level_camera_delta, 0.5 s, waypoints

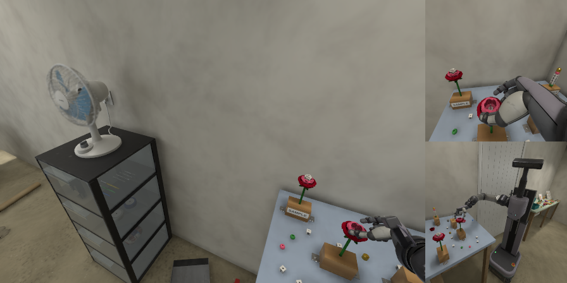R 365 422 304, -40 68 62, 84 0 54, 28, tips 13 11 105, 13 67 105, 5 36 61, -8 34 54. Base. Camera 1388, 0 50 87, 100 0 0

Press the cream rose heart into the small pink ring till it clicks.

R550490450502514502492t500505500i500495500m500500501r500500501 B500500500
